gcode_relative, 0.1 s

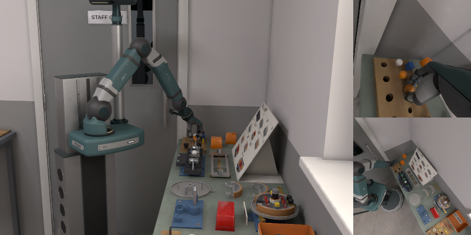R 93 544 27, 0 -1 -100, 9 100 -1, 19, tips 15 30 124, 24 63 126, 6 64 125. Base. Camera 1625 -812 627, -76 61 -23, 62 78 1

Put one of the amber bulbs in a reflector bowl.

G91 G1 X3.5 Y-1.8 Z9.4 A0.4 B-0.1 C-0.4 S3.5
M100 (index) 0.6 -2.1 -1.2
